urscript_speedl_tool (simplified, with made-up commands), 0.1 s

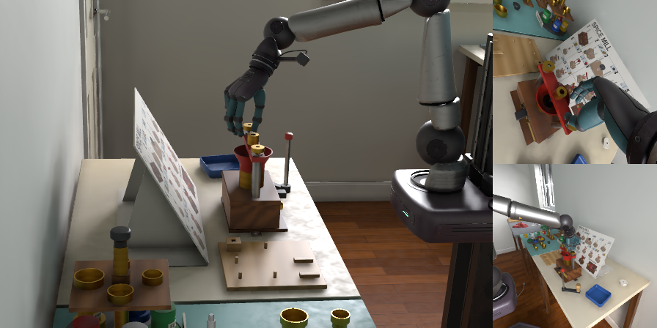R 24 597 1815, 0 100 0, -71 0 -71, 32, tips 19 25 124, 24 72 125, 6 72 125, -10 41 66, -22 39 60. Base. Camera 801, 1 35 94, 100 -4 0

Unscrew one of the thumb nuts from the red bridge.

speedl(in_tool([-0.053, -0.065, -0.007, 0.00, 0.00, 0.00]), a=5)
rq_move(157)
set_thumb([-0.008, -0.018, 0.003])
set_index([0.000, 0.000, 0.000])
set_middle([0.000, 0.000, 0.000])
set_ring([0.000, 0.000, 0.000])
set_little([0.000, 0.000, 0.000])
set_base([0.000, 0.000, 0.00])
